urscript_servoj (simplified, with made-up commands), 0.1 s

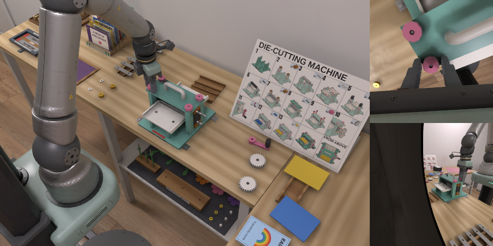R joints -7 21 5 120 -3 39 34, 458 79 145, 0 0 -100, -35 -94 0, 33. Torso joints 530. Camera -168 -634 981, 50 45 -74, 63 -78 -5
servoj([-0.1169, 0.3582, 0.0798, 2.0994, -0.0449, 0.6863, 0.5866])
rq_move(179)
set_torso([0.530])

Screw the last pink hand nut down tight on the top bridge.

servoj([-0.0217, 0.3630, 0.1902, 2.0989, -0.1084, 0.6885, 0.1373])
